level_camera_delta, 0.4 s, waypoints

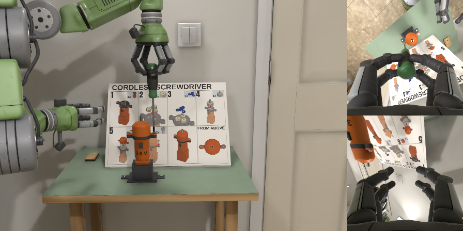R -243 214 1025, 57 6 82, -82 0 57, 47, tips 18 -32 147, 18 32 147, -18 32 147, -18 -32 147. L -61 104 1021, 0 100 0, -81 0 58, 11, tips 19 16 131, 18 -11 132, -18 -12 131, -18 10 133. Base. Camera 418, 0 21 98, 100 1 0

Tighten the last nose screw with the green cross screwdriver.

R500500500t500500500i500500500m500500500r500500500 L493500499500400500489t500486491i501521485m501518487r501480486 B500500500
